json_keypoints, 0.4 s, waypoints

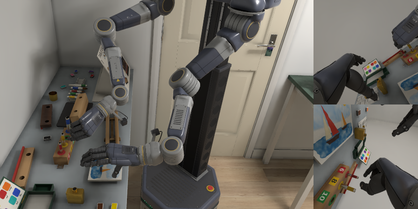R 662 -79 120, 62 -61 -50, 71 71 1, 7, tips 15 31 124, 15 63 125, 6 44 74, -10 41 65, -21 40 59. L 691 148 151, 48 -44 -76, -57 51 -65, 96, tips 15 12 123, 21 -106 124, 4 -106 125, -13 -107 122, -28 -104 102. Base. Camera 1025 670 788, -62 -56 -54, -70 71 7
{"right": {"points": [588.3, -5.8, 180.6, 652.7, -88.3, 120.3, 672.0, -68.9, 120.6], "thumb": [15.4, 30.9, 123.9], "index": [15.3, 62.7, 125.2], "middle": [6.4, 43.9, 73.5], "ring": [-10.1, 41.0, 65.2], "little": [-21.5, 39.5, 59.0]}, "left": {"points": [632.9, 200.4, 242.1, 657.7, 177.6, 113.2, 723.5, 118.7, 188.5], "thumb": [15.0, 12.0, 123.1], "index": [21.1, -105.7, 124.2], "middle": [4.0, -106.2, 125.3], "ring": [-12.5, -106.9, 121.5], "little": [-28.1, -104.4, 102.2]}, "base": [0.0, 0.0, 0.000]}

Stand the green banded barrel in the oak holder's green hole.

{"right": {"points": [552.9, -93.4, 304.3, 614.8, -177.1, 242.9, 634.7, -157.9, 243.1], "thumb": [15.3, 31.1, 123.9], "index": [14.7, 63.4, 125.1], "middle": [6.3, 44.2, 73.3], "ring": [-10.2, 40.0, 65.6], "little": [-21.4, 38.6, 59.3]}, "left": {"points": [633.0, 199.4, 242.4, 657.8, 176.8, 113.4, 723.6, 117.8, 188.5], "index": [21.1, -105.6, 124.2]}, "base": [0.1, 0.2, 0.000]}
